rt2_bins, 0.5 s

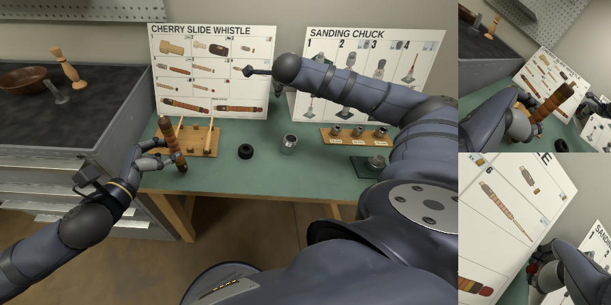R 563 -455 948, 15 -25 -96, 75 -60 27, 16, tips 14 32 124, 23 63 125, 6 63 125, -10 43 56, -22 41 51. L 440 -39 977, 12 -96 -25, -99 -12 -1, 20, tips 15 -29 124, 23 -64 125, 7 -65 125, -10 -43 56, -22 -42 51. Base. Camera 118 -34 1336, 55 -28 -79, -45 -89 0

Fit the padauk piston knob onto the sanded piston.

0 97 170 156 126 128 148 253 128 128 128 128 128 128 128 128 128 128 128 128 128 128 128 128 128 128 128 128 128 241 128 128 128 128 128 128 128 128 128 128 128 128 128 128 128 128 128 128
